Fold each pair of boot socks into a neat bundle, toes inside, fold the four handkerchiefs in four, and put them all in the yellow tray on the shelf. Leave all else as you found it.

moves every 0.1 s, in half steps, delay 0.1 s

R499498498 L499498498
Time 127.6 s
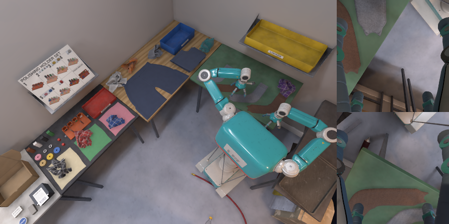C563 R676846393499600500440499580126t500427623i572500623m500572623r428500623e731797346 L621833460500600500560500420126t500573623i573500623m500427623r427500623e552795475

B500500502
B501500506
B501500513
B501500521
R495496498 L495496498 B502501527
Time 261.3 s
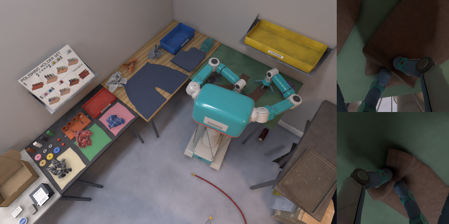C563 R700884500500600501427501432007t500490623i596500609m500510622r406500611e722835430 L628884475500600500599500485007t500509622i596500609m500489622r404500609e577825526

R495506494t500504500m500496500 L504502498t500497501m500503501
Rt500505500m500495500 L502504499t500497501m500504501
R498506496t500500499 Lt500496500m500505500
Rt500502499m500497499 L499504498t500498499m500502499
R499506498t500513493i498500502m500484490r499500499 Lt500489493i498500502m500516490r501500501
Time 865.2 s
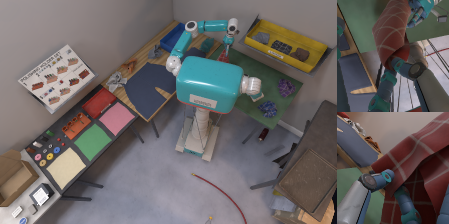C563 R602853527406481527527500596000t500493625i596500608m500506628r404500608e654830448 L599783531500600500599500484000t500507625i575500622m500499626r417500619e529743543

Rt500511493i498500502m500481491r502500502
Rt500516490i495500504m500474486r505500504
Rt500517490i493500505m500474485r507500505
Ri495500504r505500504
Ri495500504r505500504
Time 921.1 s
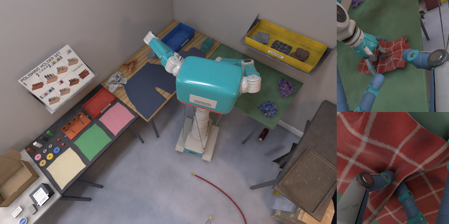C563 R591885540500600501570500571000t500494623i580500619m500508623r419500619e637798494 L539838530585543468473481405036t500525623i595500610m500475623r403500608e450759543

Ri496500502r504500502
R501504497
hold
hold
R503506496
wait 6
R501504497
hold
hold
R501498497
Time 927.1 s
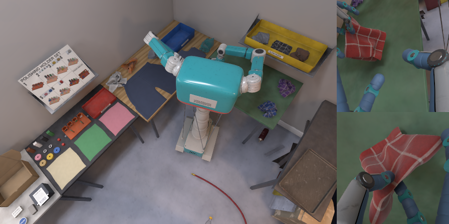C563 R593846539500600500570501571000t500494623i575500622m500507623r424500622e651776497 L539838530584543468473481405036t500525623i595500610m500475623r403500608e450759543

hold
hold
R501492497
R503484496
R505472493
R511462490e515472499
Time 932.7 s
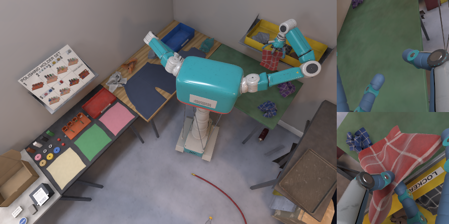C563 R669759490500600500566499575000t500494623i575500622m500507623r424500622e694734428 L539838530584543468473481405036t500525623i595500610m500475623r403500608e450759543

R516500519
R520500521
R522500525
R522500525
R522502525e499500516
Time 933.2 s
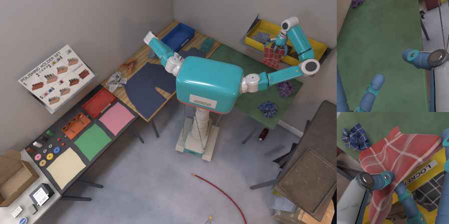C563 R674759495500600500566500575000t500494623i575500622m500507623r424500622e695735432 L539838530584543468473481405036t500525623i595500610m500475623r403500608e450759543

R522502522e497494513
R522500522500500500500e496490513
R521500523e496494518
R522502525e496498520
R522502525
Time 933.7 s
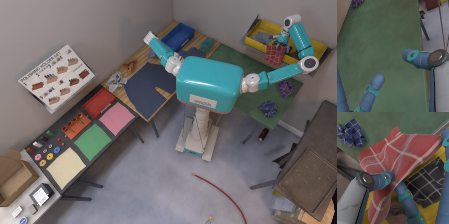C563 R680760503500600500566500575000t500494623i575500622m500507623r424500622e694734437 L539838530585543468473481405036t500525623i595500610m500475623r403500608e450759543

R522502525
R521504523
R521504523e495492516
R523504524e493488517
R522504522e496498522
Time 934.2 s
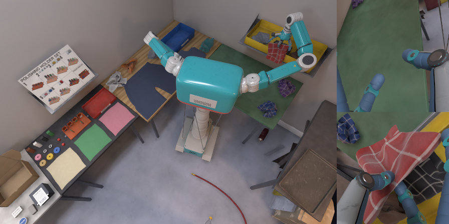C563 R687762510500600500566500575000t500494623i575500622m500507623r424500622e693734442 L539838530584543468473481405036t500525623i595500610m500475623r403500608e450759543

R521506523e497506521
R521508523
R520508521
R520512521
R520514521
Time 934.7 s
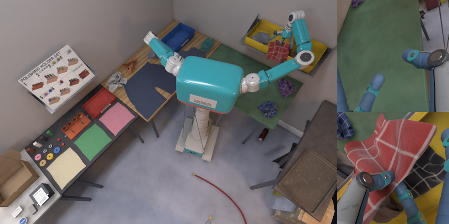C563 R692764516500600500566500575000t500494623i575500622m500507623r424500622e692734447 L539838530584543468473481405036t500525623i595500610m500475623r403500608e450759543

R519516520
R519516520
R517516521
R517516521
R516518519
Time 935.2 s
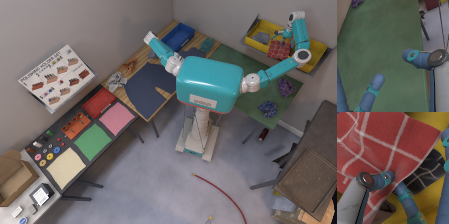C563 R698770523500600500566500575000t500494623i575500622m500507623r424500622e691737453 L539838530584543468473481405036t500525623i595500610m500475623r403500608e450759543

R515520517
R515522517
R517522516
R514522515
R514522515
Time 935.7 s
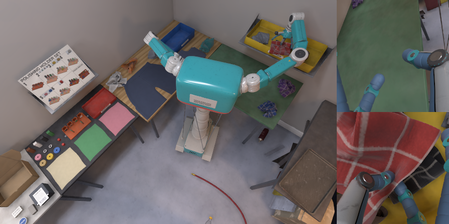C563 R702776528500600500566500575000t500494623i575500622m500507623r424500622e690740458 L539838530584543468473481405036t500525623i595500610m500475623r403500608e450759543

R515520517
R516520519
R516518519
R519516520
R519512520
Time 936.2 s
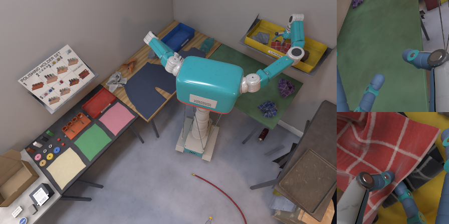C563 R707782533500600500566500575000t500494623i575500622m500507623r424500622e688743464 L539838530584543468473481405036t500525623i595500610m500475623r403500608e450759543

R519510520
R516504519
R514502515
R509500509
R504498504
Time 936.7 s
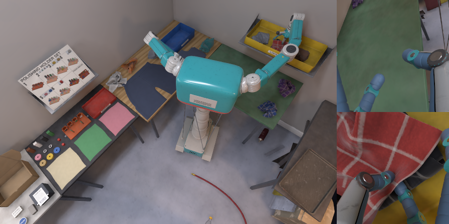C563 R711785538500600500566500575000t500494623i575500622m500507623r424500622e683745472 L539838530584543468473481405036t500525623i595500610m500475623r403500608e450759543

R503496501
hold
hold
Rm500478485
Rt500509494i505500498m500485490r495500498
Rt500497498i512500494m500500497r486500492
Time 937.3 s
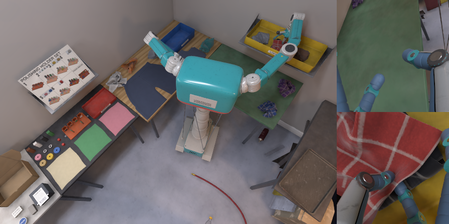C563 R712785539500600500566500575000t500494623i576500622m500507623r424500622e681745474 L539838530584543468473481405036t500525623i595500610m500475623r403500608e450759543

Rt500488500i515500491m500510500
Rt500487501m500513501r487500491
Ri510500493r490500493
Rt500497500i507500494m500505501r493500494
Ri505500496
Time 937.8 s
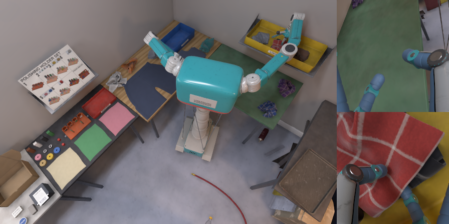C563 R712785539500600500566500575024t500481623i593500612m500518623r406500611e681745474 L539838530584543468473481405036t500525623i595500610m500475623r403500608e450759543

hold
R499496498
R500496500501498497500
R500494500504498496500
R500492500506500495500
R504492503508500494500
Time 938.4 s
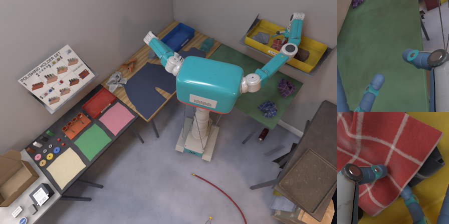C563 R712785539501600501565499576024t500481623i596500608m500519623r404500608e682745473 L539838530584543468473481405036t500525623i595500610m500475623r403500608e450759543

R504492504508500494500
R506492508508500494500
R509490509508500494500
R510490511506498495500
R509490509506500495500
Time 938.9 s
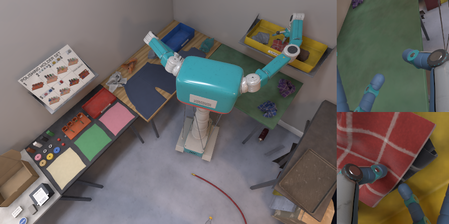C563 R713784541507599507565490575024t500481622i596500609m500519623r404500608e684744470 L539838530584543468473481405036t500525623i595500610m500475623r403500608e450759543

R506490508506500495500
R505486506506500495500
R504484503504500496500
R502482499503500496500
R499482498502500499500
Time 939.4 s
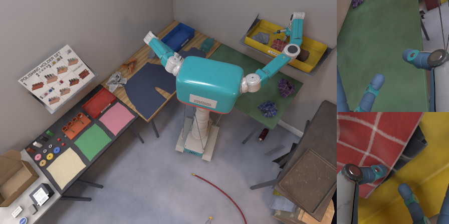C563 R716781544512598513564482574024t500481622i596500609m500519623r404500608e684743470 L539838530584543468473481405036t500525623i595500610m500475623r403500608e450759543

R499482498
R498484496498500501500
R497484495
R496482496498500501500
R495482494499500503500
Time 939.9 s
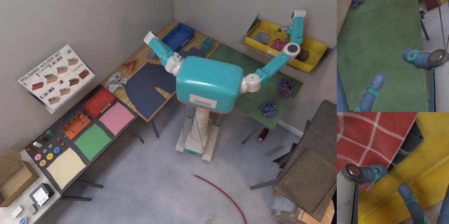C563 R716777543512598513564482575024t500481622i596500609m500519623r404500608e683742471 L539838530584543468473481405036t500525623i595500610m500475623r403500608e450759543

R494486492
R496488491498500501500
R496490493
Re499490498
R498494496
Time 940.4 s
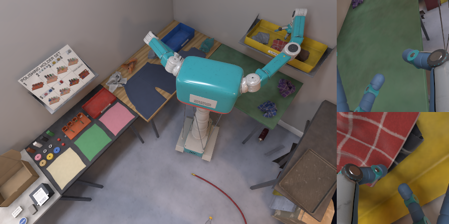C563 R715774542511599512564484575024t500481622i596500609m500519623r404500608e683740471 L539838530584543468473481405036t500525623i595500610m500475623r403500608e450759543

hold
R499498498
hold
R499498498
R497494495
R493488490499500503500
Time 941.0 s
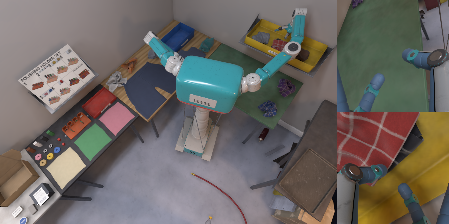C563 R714774542511599512564484575024t500481622i596500609m500519623r404500608e683739470 L539838530584543468473481405036t500525623i595500610m500475623r403500608e450759543

R487478484497500504500
R479470477494500505500
R472466467492502506500
R467468461493502508500
R463476454493500508500
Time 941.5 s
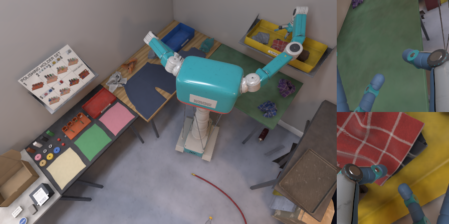C563 R710769537507599508565490575024t500481622i596500609m500519623r404500608e684736467 L539838530584543468473481405036t500525623i595500610m500475623r403500608e450759543

R460486451494500505500
R459492449494500505500
R460494451494500505500
R463494458496500504500
R469496466497500504500
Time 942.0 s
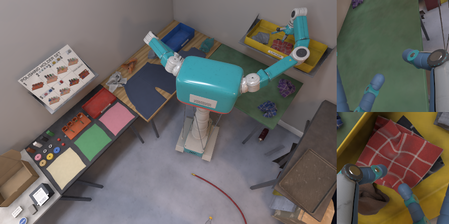C563 R700765525502600502566497575024t500481622i596500609m500519623r404500608e689735456 L539838530584543468473481405036t500525623i595500610m500475623r403500608e450759543

R478498475497500504500
R487498484
R494496492
hold
hold
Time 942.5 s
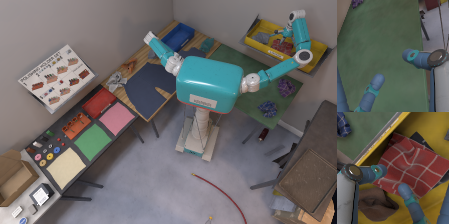C563 R695765519500600500566500575024t500481622i596500609m500519623r404500608e691735451 L539838530584543468473481405036t500525623i595500610m500475623r403500608e450759543

hold
R496498491t500492500m500508500
R488498481
R476498465e507492465
R466498450
R458498434
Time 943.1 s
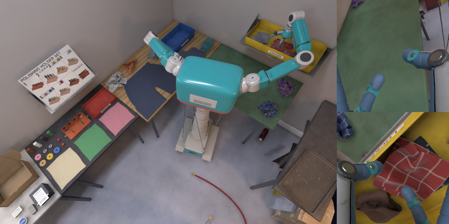C563 R692765516500600500566500575038t500474623i596500609m500525623r404500608e692735446 L539838530584543468473481405036t500525623i595500610m500475623r403500608e450759543

R453500425
R454500422
R459500427498500501500
R467504434
R474510439
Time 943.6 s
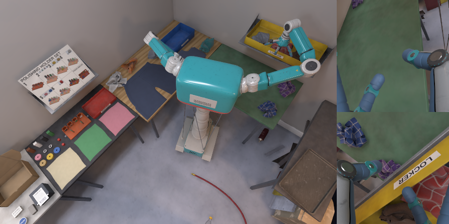C563 R680765497501600500566499575040t500473623i596500609m500527623r404500608e694734429 L539838530584543468473481405036t500525623i595500610m500475623r403500608e450759543

R481526445499500503500
R487544448
R490562449
R493576450
R494586454
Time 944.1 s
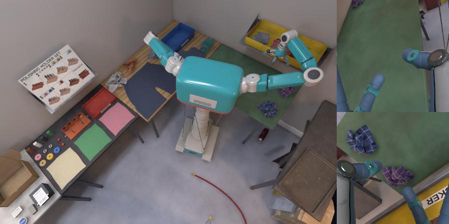C563 R676775482500600500566500575040t500473623i596500609m500527623r404500608e693734413 L539838530584543468473481405036t500525623i595500610m500475623r403500608e450759543

R497592454
R499592453
R500590455
R498584456501500502500
R496580457
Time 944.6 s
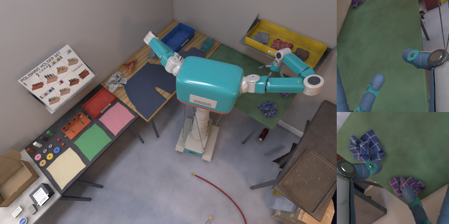C563 R675800470500600500566500575040t500473623i596500609m500527623r404500608e690735401 L539838530584543468473481405036t500525623i595500610m500475623r403500608e450759543

R499576458
R499574458
R499574458
R499576458
R502576459
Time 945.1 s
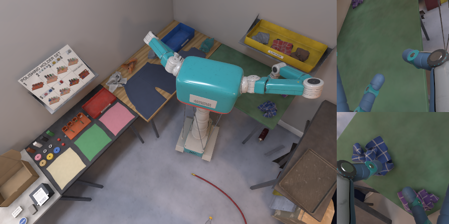C563 R675822459500600500566500575040t500473623i596500609m500527623r404500608e688735396 L539838530584543468473481405036t500525623i595500610m500475623r403500608e450759543

R502576459
R503574461
R503572465
R503562470
R503548474501500502500
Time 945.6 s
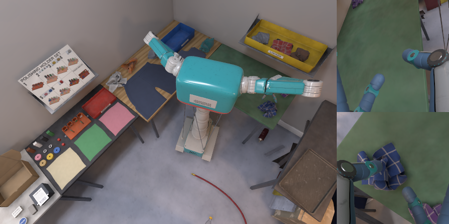C563 R676841450500600500566500575040t500473623i596500609m500527623r404500608e691739399 L539838530584543468473481405036t500525623i595500610m500475623r403500608e450759543

R503532483
R502518490
R500506496
R501500497
hold
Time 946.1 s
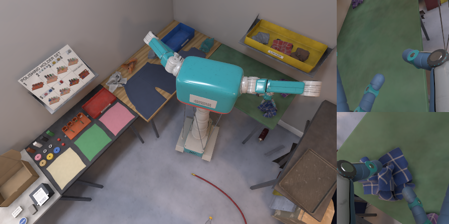C563 R677852445499600500566501575040t500473623i596500609m500527623r404500608e692743401 L539838530584543468473481405036t500525623i595500610m500475623r403500608e450759543

hold
R501498497502498499500t500503500m500496500
R504498496504496498500
R509498491508490498500t500503500m500496500
R515498486511486499500t500501500m500498499
R521498480515482499500t500506498i499500501m500491496r501500501
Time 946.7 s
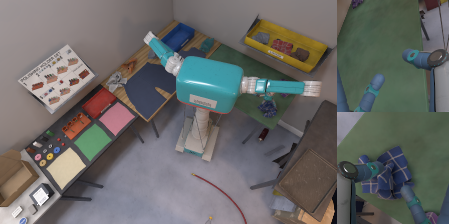C563 R678852444500600503563498578034t500476622i596500609m500523623r404500608e692742399 L539838530584543468473481405036t500525623i595500610m500475623r403500608e450759543

R525500478517480498500t500501500i499500500m500497499r500500501
R527500478520478499500t500506498i498500501m500491497r501500501
R527502478520476499500t500499501i501500499m500503502r499500500
R529502477521476498500t500503499i502500498m500497499r501500501
R527502478519476497500t500497502i502500498m500505503r499500499
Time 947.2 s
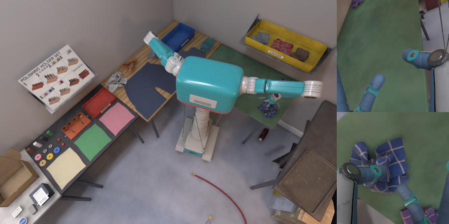C563 R684853439499598518547484587022t500481621i593500612m500516621r404500609e688736395 L539838530584543468473481405036t500525623i595500610m500475623r403500608e450759543

R521502480515482499500i503500497m500504502
R518502487513486498500
R518500487512488496500i503500497
R516500487513486498500e505496520
R521502485515482499500e510498524
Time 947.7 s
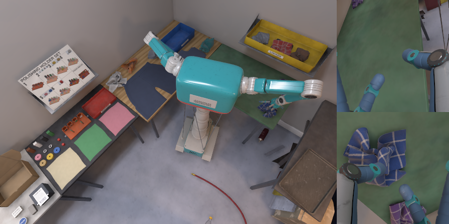C563 R690854434497595532531471590029t500478623i592500612m500521623r404500608e687734394 L539838530584543468473481405036t500525623i595500610m500475623r403500608e450759543

R525506478518478500500
R528508475520476499500
R529510477520476499500
R529510477519476497500
R529512477519476497500
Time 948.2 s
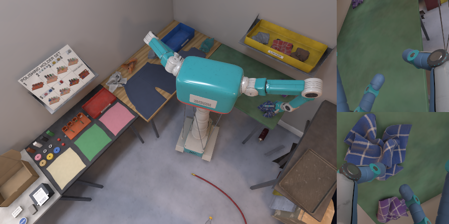C563 R697855430491589545512456589029t500478623i592500613m500521623r404500608e689737397 L539838530584543468473481405036t500525623i595500610m500475623r403500608e450759543

R528514479521476498500
R528516479521476498500
R528518479519476497500
R527520482519476497500
R525520483520476499500
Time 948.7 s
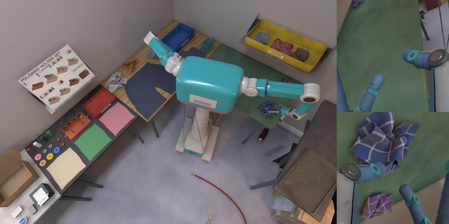C563 R704860425481579558492440580029t500478623i592500613m500521623r404500608e692748395 L539838530584543468473481405036t500525623i595500610m500475623r403500608e450759543

R524520481520476499500
R522524482519478497500
R520526486519478497500
R514522488517482498500
R512518492513486498500
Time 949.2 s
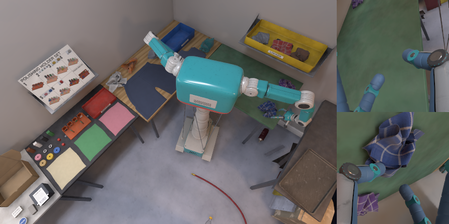C563 R710865421470570565476429566029t500478623i592500613m500521623r404500608e693766393 L539838530584543468473481405036t500525623i595500610m500475623r403500608e450759543

R508512494508490498500
R505506497504494500500
R504502498502498499500
hold
hold
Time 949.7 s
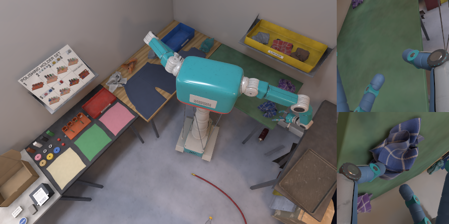C563 R712869419463564567469423556029t500478623i592500613m500521623r404500608e692775393 L539838530584543468473481405036t500525623i595500610m500475623r403500608e450759543

Rt500501500i505500496m500499500
R500498500t500502499m500497499r500500501
R503500501t500507497i503500498m500490496r503500502
R504504504t500502499i502500498m500497499r501500501
R505508506t500506497i499500500m500491496r502500502
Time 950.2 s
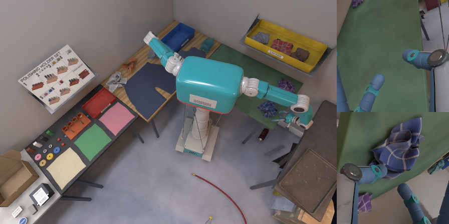C563 R712870419463565567469424556020t500482621i595500610m500516621r405500610e692775393 L539838530584543468473481405036t500525623i595500610m500475623r403500608e450759543

R508512507t500499502i501500499m500503502r497500498
R509514509t500501500m500497499r498500498
R509514509t500498502m500505503r498500498
R506514508t500502499m500496499
R503514505t500498501m500503502
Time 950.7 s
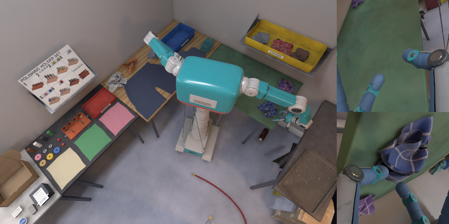C563 R715873422463564567469424556019t500483622i596500609m500515622r406500611e691780395 L539838530584543468473481405036t500525623i595500610m500475623r403500608e450759543

R497514508t500499501r497500497
R494514510
R488514513
R487510513m500501500r498500498
R487506513
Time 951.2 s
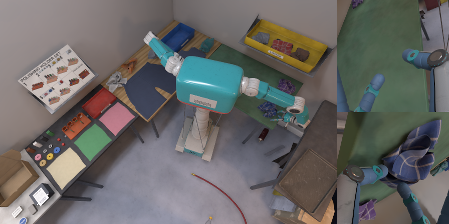C563 R713878424463564567469423556021t500482623i596500609m500517623r407500611e691784396 L539838530584543468473481405036t500525623i595500610m500475623r403500608e450759543

R487502513
R486500512r498500498
R488500511
R491502509r498500498
R494500505r496500496
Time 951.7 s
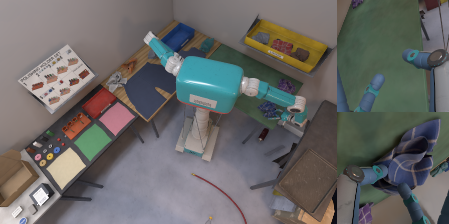C563 R710879428464565567469424556022t500482623i596500609m500517623r408500612e691783396 L539838530585543468473481405036t500525623i595500610m500475623r403500608e450759543

R495498503
hold
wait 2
R497500499t500505500m500495500
R496500500
R494500501501500502500t500505500m500495500
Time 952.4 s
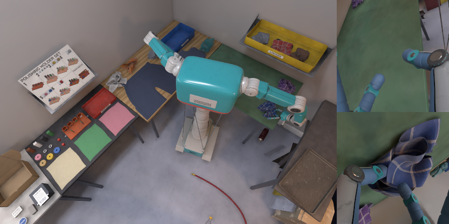C563 R709879429464565567469424556020t500483623i596500609m500517623r408500612e692782396 L539838530584543468473481405036t500525623i595500610m500475623r403500608e450759543

R496500502t500505500m500495500
Rt500505500m500495500
Rt500505500m500495500
Rt500505500m500495500
Rt500505500m500494500
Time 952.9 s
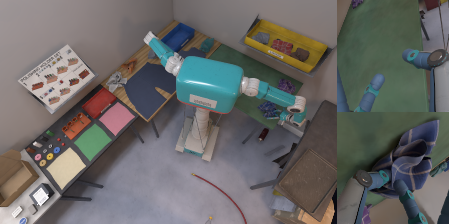C563 R708880429463564567469423556004t500492623i596500609m500509623r408500612e691783396 L539838530584543468473481405036t500525623i595500610m500475623r403500608e450759543

Rt500505500m500494501
Rt500506499m500492501
Rm500491499
R499498498t500508495i499500501m500486493r497500497
Rt500513493i495500504m500478489r499500500
